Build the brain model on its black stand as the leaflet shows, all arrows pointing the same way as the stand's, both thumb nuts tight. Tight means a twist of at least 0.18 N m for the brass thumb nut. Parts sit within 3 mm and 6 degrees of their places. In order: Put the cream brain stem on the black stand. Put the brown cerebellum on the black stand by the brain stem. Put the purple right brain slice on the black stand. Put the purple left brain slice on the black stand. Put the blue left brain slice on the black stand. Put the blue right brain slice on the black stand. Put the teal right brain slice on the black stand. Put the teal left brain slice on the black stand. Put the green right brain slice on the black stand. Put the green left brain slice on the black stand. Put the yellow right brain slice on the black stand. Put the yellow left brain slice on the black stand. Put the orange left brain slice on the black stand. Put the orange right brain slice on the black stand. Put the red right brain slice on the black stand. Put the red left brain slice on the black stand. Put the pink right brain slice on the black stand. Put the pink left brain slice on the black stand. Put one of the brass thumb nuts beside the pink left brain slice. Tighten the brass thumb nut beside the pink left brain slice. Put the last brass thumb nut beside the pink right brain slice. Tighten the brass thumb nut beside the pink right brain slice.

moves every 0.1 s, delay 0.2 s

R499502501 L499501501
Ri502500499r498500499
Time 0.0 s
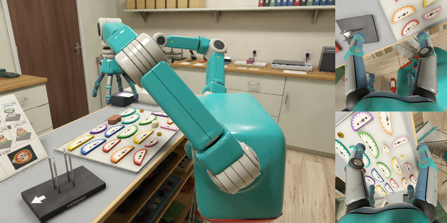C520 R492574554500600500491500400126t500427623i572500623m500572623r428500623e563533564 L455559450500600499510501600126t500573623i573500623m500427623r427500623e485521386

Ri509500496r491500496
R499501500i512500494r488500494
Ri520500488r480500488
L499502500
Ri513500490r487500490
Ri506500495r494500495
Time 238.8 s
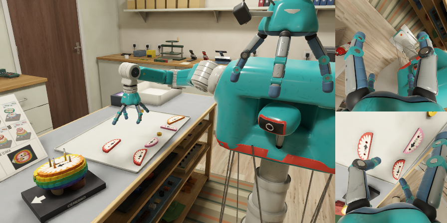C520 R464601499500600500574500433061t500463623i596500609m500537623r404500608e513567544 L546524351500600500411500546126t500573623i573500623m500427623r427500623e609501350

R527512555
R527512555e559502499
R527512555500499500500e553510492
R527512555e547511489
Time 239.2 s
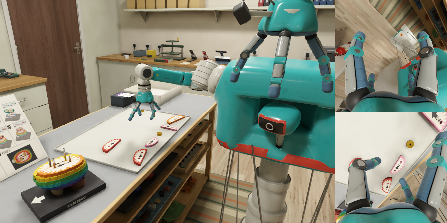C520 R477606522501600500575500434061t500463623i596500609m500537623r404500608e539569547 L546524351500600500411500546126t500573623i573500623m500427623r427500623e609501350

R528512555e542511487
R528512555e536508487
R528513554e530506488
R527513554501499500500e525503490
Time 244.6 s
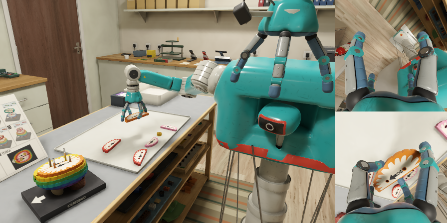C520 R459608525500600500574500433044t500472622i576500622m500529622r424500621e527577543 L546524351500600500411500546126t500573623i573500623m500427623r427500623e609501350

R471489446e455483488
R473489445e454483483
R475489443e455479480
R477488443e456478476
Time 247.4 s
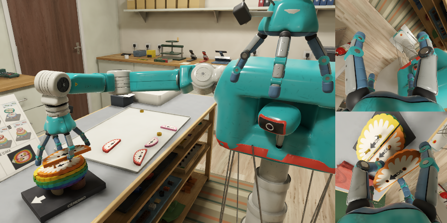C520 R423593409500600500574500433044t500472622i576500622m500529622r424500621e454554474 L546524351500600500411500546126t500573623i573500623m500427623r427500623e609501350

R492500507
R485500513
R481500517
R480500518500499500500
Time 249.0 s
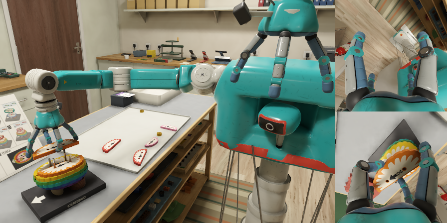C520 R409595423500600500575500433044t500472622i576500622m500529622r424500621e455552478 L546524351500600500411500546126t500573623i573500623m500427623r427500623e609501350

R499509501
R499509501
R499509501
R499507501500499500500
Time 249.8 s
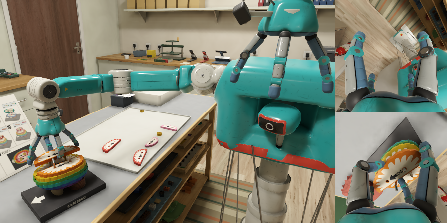C520 R409601423500600500575500434044t500472622i576500622m500529622r424500621e455554479 L546524350500600500411500546126t500573623i573500623m500427623r427500623e609501350

R499501501
R499506501
R499511501t500526487i499500500m500462477
R498509501t500509497m500485495
Rt500499500i501500500m500501500
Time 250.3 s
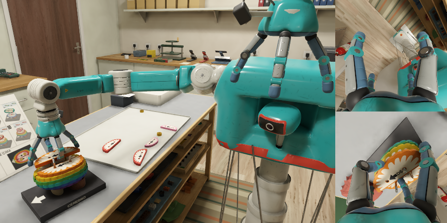C520 R409602423500600500575500434044t500472622i576500622m500529622r424500621e455555479 L546524351500600500411500546126t500573623i573500623m500427623r427500623e609501350

Rt500498500i501500500m500502500
Rt500497500m500503500
Rt500497500m500503500
Rt500494500i509500495m500505500r491500495
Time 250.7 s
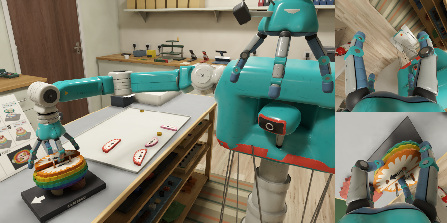C520 R409604423500600500575500434049t500470622i577500622m500532623r424500621e455556479 L546524351500600500411500546126t500573623i573500623m500427623r427500623e609501350

Ri514500491m500504500r486500492
R499500501i514500491
Ri511500492r487500492
Rt500500501i508500494r491500494
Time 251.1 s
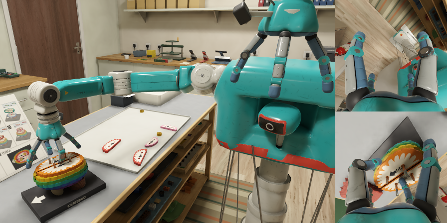C520 R409604423500600500575500434059t500464622i585500617m500536623r416500617e455556479 L546524351500600500411500546126t500573623i573500623m500427623r427500623e609501350

Rt500500501i506500495
Rr497500497
hold
hold
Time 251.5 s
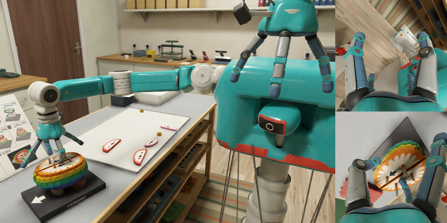C520 R409604423500600500575500434060t500463623i595500610m500537623r405500610e455556479 L546524351500600500411500546126t500573623i573500623m500427623r427500623e609501350

R499493501
R499485501r498500498
R499477500r498500498
R499474500r498500498
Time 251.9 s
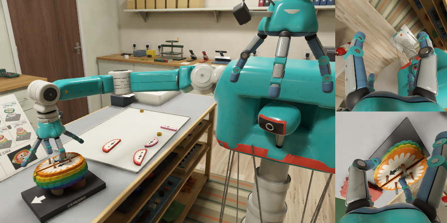C520 R409602423500600500575500434060t500463623i596500608m500537623r407500611e455555479 L546524351500600500411500546126t500573623i573500623m500427623r427500623e609501350

R499478501r498500498
R499485501r498500498
R499493501r498500498
hold
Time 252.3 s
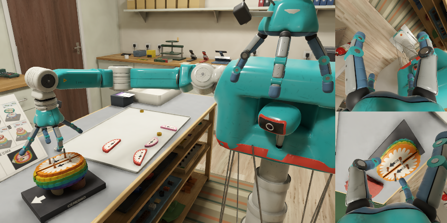C520 R409592423500600500575500434060t500463623i596500608m500537623r408500613e454551478 L546524351500600500411500546126t500573623i573500623m500427623r427500623e609501350

R499500501
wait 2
Re500509498
Re500517495
Re501519494
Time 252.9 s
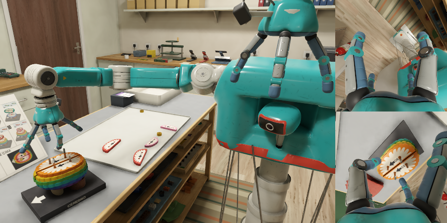C520 R409591423500600500575500434060t500463623i596500608m500537623r410500614e454550478 L546524351500600500411500546126t500573623i573500623m500427623r427500623e609501350

Re501519492
R499501501e502519492
Re501514492
hold
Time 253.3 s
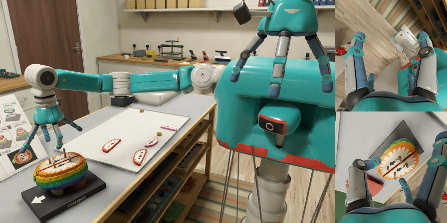C520 R409591423500600500575500434060t500463623i596500608m500537623r410500614e455558475 L546524351500600500411500546126t500573623i573500623m500427623r427500623e609501350

hold
R507497508t500502500m500499500r494500495
R515495517500497500500t500505499i500500501m500494499e502493529
R523496526500484500500t500501500m500499500e505478548
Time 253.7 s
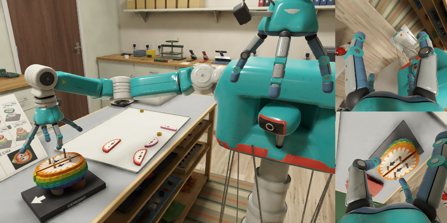C520 R409591423500600500575500434060t500463623i596500608m500537623r410500614e455562473 L546524351500600500411500546126t500573623i573500623m500427623r427500623e609501350

R529499530500469499500e509466555
R530500529500461499500e512466549
R527502525500458499500i501500499r499500499e512480538
R524503523500457499500i502500498e513489532 Le508501493
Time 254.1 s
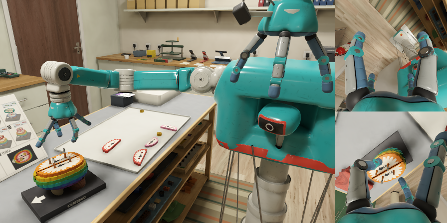C520 R419590432499600500588501453056t500466623i595500609m500534623r405500609e458554491 L546524351500600500411500546126t500573623i573500623m500427623r427500623e609501350

R523504524500456498500e512496529
R522504523500455499500e512500526
R521506522500455499500e512506523
R519509520501455499500e512503522
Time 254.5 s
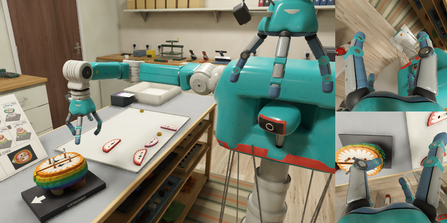C520 R431590442500600500599500515057t500465623i594500610m500535623r405500610e464549506 L546524351500600500411500546126t500573623i573500623m500427623r427500623e609501350

R518511519501455499500i503500497e512505519
R518513518500455499500e513510519
R517515517500455499500
R517517517500455499500
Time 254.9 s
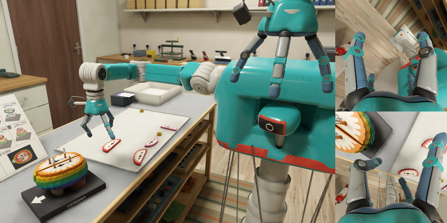C520 R440594451500600500568500574057t500465623i594500610m500535623r405500610e470552516 L546524351500600500411500546126t500573623i573500623m500427623r427500623e609501350

R517517516500455499500
R517517516500455500500
R518517517500454500500
R518518517500454499500
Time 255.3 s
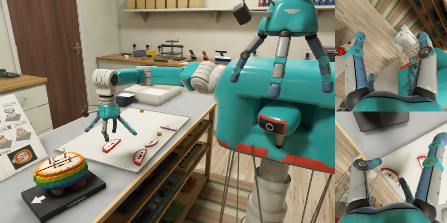C520 R449601457500600500507500600057t500465623i595500610m500535623r405500610e477558523 L546524351500600500411500546126t500573623i573500623m500427623r427500623e609501350

R519518517500455499500
R521519519500455499500
R522520520500455499500e524507518
R523520520500458499500
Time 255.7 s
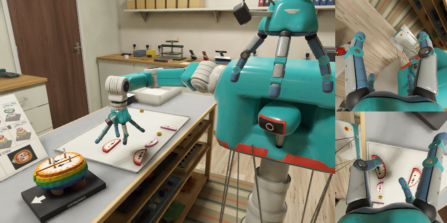C520 R457608464500600500443500582057t500465623i595500610m500535623r405500610e486562530 L546524351500600500411500546126t500573623i573500623m500427623r427500623e609501350

R524520520500462499500
R521517518500470499500e525504514
R515513513500480500500e522512509
R507508508500489500500e514510505
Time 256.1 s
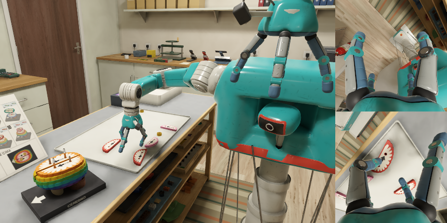C520 R468616472500600500405500533057t500465623i595500610m500535623r405500610e497564538 L546524351500600500411500546126t500573623i573500623m500427623r427500623e609501350

R502504503
R500501501
hold
hold
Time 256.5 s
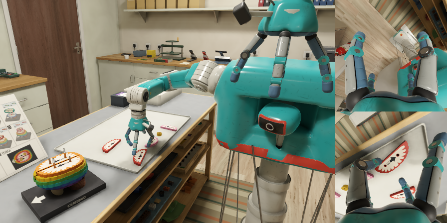C520 R473620475500600500401500513057t500465623i595500610m500535623r405500610e504568540 L546524351500600500411500546126t500573623i573500623m500427623r427500623e609501350

R497510500500502500500
R495519500500503500500
R495524500
R497524501500501500500
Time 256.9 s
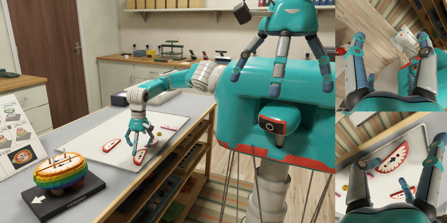C520 R472621475500600500401500515057t500465623i595500610m500535623r405500610e504568540 L546524351500600500411500546126t500573623i573500623m500427623r427500623e609501350

R498521501500501500500
R498516500
R499510501
hold
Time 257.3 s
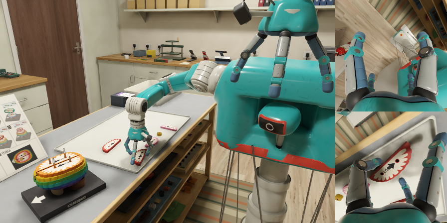C520 R471631474500600500401500517057t500465623i595500610m500535623r405500610e504572539 L546524351500600500411500546126t500573623i573500623m500427623r427500623e609501350

Rt500504500i502500498m500496500
Rt500505500m500490500
hold
Rt500505500m500496500
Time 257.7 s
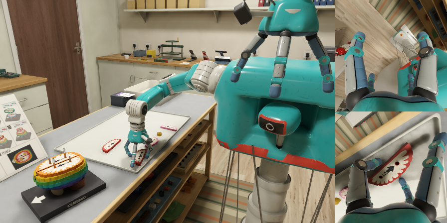C520 R471633474500600500401500517057t500465623i594500610m500535623r405500610e504573539 L546524351500600500411500546126t500573623i573500623m500427623r427500623e609501350

Rt500505500m500496500
R499502501t500505500
Rt500503500m500499500
Rt500514494i501500499m500481492r500500499
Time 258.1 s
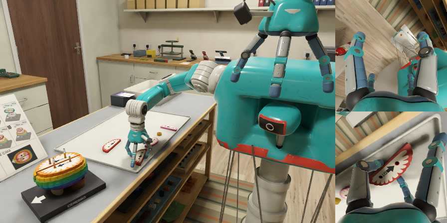C520 R471633474500600500401500517044t500471623i594500610m500528623r405500610e504573539 L546524351500600500411500546126t500573623i573500623m500427623r427500623e609501350

Rt500526486i498500501m500465479r502500502
Rt500533480i496500503m500457468r505500504
Rt500530482i495500504m500459470r506500504
Rt500531481i496500503m500457468r506500504
Ri497500502r506500504
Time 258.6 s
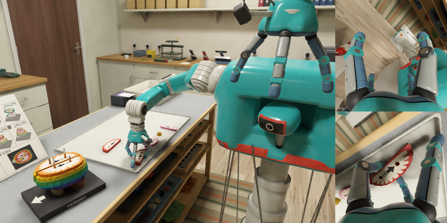C520 R471633474500600500401500517039t500474622i590500613m500526622r408500612e504573539 L546524351500600500411500546126t500573623i573500623m500427623r427500623e609501350

Rm500457467r506500504
hold
Rr506500503
hold
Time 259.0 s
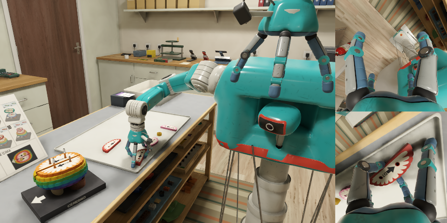C520 R471633474500600500401500517038t500474622i584500618m500526622r414500617e504573539 L546524351500600500411500546126t500573623i573500623m500427623r427500623e609501350

hold
R499502500
Rr506500503
R499501500i502500499r505500503
hold
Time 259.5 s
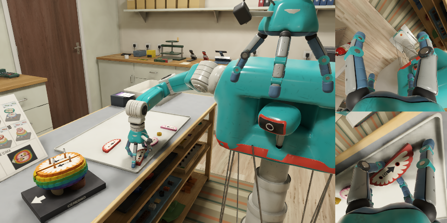C520 R471633474500600501401500517038t500474622i582500619m500525622r419500619e504573538 L546524351500600500411500546126t500573623i573500623m500427623r427500623e609501350

hold
R499490500
R497478500
R489466496500501500500
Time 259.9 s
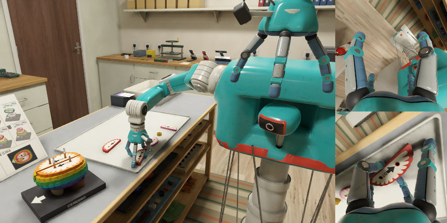C520 R471633474500600500401500517038t500474622i584500618m500525622r423500621e504573538 L546524351500600500411500546126t500573623i573500623m500427623r427500623e609501350

R479460489500503500500
R466461482500507500500
R456466478500509500500
R452469475500511500500
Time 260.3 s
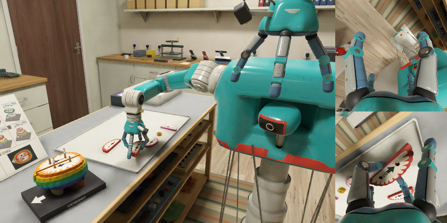C520 R467620472500600500402500519038t500474622i584500618m500525622r423500622e498568537 L546524351500600500411500546126t500573623i573500623m500427623r427500623e609501350

R452471473500513500500e460477468
R452473470500514500500e462467466
R453475468499514501500e465471461
R454479464499514501500e470473458
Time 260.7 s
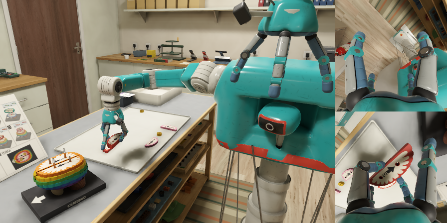C520 R447606462500600500406500535038t500474622i584500618m500525622r423500622e480561526 L546524351500600500411500546126t500573623i573500623m500427623r427500623e609501350

R456482463499513500500e473466456
R465487470500510500500e480468461
R475492478500507501500
R480495482499506501500
